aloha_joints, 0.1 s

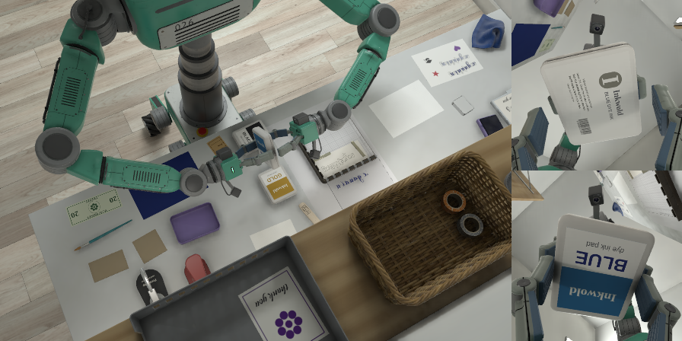R joints 82 42 76 100 17 -32 17, 496 -28 179, 1 100 -2, -76 -1 -65, 83. L joints 64 37 99 98 -12 -32 39, 496 -4 179, -1 -100 2, 76 0 65, 102. Torso joints 243. Base. Camera 970 -370 1368, -33 23 -92, 48 87 4
[1.120, 0.654, 1.727, 1.704, -0.214, -0.556, 0.683, 0.88, 1.423, 0.728, 1.333, 1.751, 0.299, -0.566, 0.295, 0.71, 0.243, 0.000, 0.000, 0.000]

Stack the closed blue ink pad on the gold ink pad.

[1.116, 0.684, 1.733, 1.712, -0.207, -0.579, 0.679, 0.88, 1.423, 0.713, 1.365, 1.726, 0.139, -0.559, 0.427, 0.61, 0.243, 0.000, 0.000, 0.000]
